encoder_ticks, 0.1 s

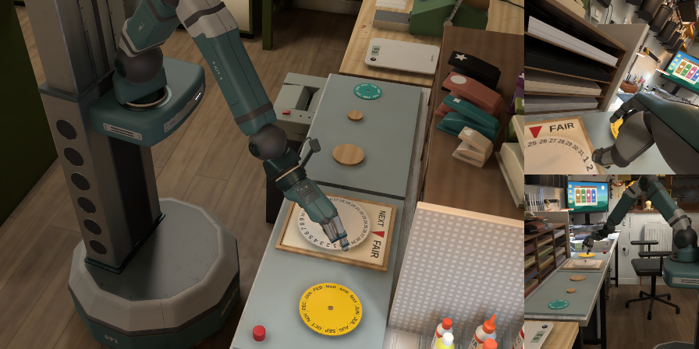R joints 24 32 108 -15 24, 657 -239 87, 40 8 -91, 70 -67 25, 37, tips 15 12 124, 15 83 126, 6 44 74. Torso joints 488. Camera 853 -1060 1002, -30 68 -67, 92 40 0
2324,2407,3281,1880,2315,37,15,12,124,15,83,126,6,44,74,488

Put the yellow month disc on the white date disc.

2359,2441,3229,1903,2383,37,15,11,124,16,83,125,6,44,74,488
